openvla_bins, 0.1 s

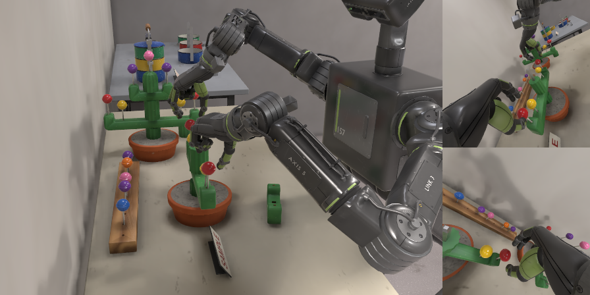R -82 -93 1258, 3 85 52, -100 -1 8, 42, tips 15 18 124, 24 76 125, 6 75 125, -10 40 66, -21 39 60. L -20 15 1007, -19 72 66, 64 60 -47, 44, tips 15 -17 124, 24 -76 126, 6 -77 125, -10 -41 66, -21 -39 60. Base. Camera 640, 0 -92 -40

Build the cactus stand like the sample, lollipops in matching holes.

126 122 142 121 129 129 112 128 128 128 128 128 128 128 128 128 128 128 128 128 128 128 138 125 137 127 121 117 164 128 128 128 128 128 128 128 128 128 128 128 128 128 128 128 128 128 128
